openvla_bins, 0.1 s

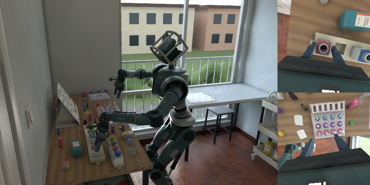R -193 24 2006, -26 91 32, -40 -40 82, 68. L -260 336 1408, -33 92 20, -29 -30 91, 54. Base. Camera 853, 1 -95 -32

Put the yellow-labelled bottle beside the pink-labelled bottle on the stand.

134 138 113 127 130 128 158 132 118 127 126 132 128 125 128 128 128
